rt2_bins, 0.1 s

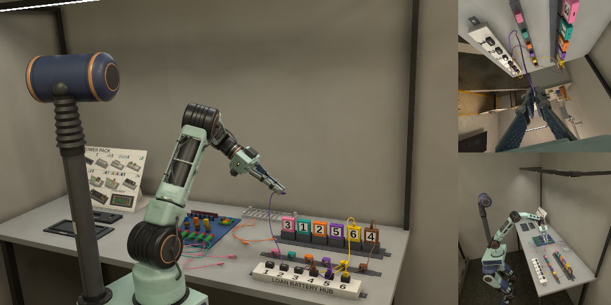R 578 -8 1118, 15 -80 -58, 98 18 0, 5. Base. Camera -644 -840 1644, 74 63 -26, 64 -77 -6

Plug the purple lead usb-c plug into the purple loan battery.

0 128 128 128 128 128 128 255 128 128 128
